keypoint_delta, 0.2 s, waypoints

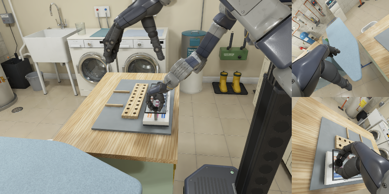R 21 516 777, 0 100 0, -84 0 54, 20, tips 15 29 124, 23 64 125, 6 63 125, -10 42 56, -22 42 51. L -31 155 464, 0 100 0, 99 0 -15, 96, tips 15 12 123, 21 -106 124, 4 -106 125, -13 -107 122, -28 -104 102. Base. Camera 627, -2 50 86, 100 5 0

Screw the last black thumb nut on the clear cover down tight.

R500500499488501509511501494t501508498i499497499m500497499r500500500l501499500 L500500499500501501500500501 B500501500
